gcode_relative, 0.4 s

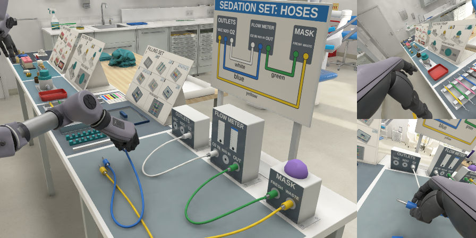R 330 -341 940, 27 15 -95, 56 -83 3, 11, tips 15 33 124, 22 59 125, 5 58 125, -12 43 56, -28 39 51. L 516 321 1141, 20 -10 -97, -66 -75 -6, 96, tips 15 12 123, 26 -105 124, 5 -106 125, -16 -106 122, -40 -102 103. Base. Camera -436 -866 1430, 84 37 -39, 40 -92 0

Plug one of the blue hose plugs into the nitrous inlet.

T1 G91 G1 X33.5 Y-86.9 Z19.0 A3.5 B2.1 C-23.1 S0.0
T1 M100 (thumb) 1.0 5.5 -3.3
T1 M100 (index) 0.0 -2.8 -1.5
T1 M100 (middle) 0.0 -2.6 -1.3
